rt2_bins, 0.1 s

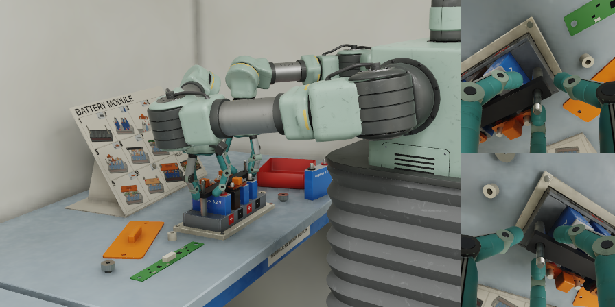R 579 -141 960, 0 0 -100, -14 99 0, 39, tips 0 -27 146, 24 14 146, -24 14 146. L 549 58 958, 0 0 -100, -15 99 0, 40, tips 0 28 146, 24 -14 147, -24 -14 147. Base. Camera -409 1163 1392, 60 -76 -23, -79 -62 -2

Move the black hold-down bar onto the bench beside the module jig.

0 128 128 128 128 128 128 187 128 129 128 127 127 128 129 127 128 128 128 128 128 128 128 187 128 127 128 126 129 128 130 129 128 128 128 128
